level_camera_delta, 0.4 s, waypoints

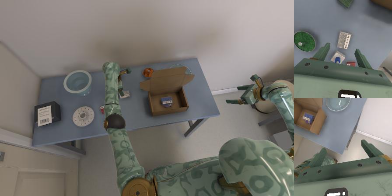R 495 762 406, -41 82 39, 71 1 71, 110. L -159 857 499, 11 99 3, 24 0 -97, 79. Base. Camera 945, 1 89 45, 100 -1 0

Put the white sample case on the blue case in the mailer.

R500499500500500500500 L511571500500499500496 B500500500
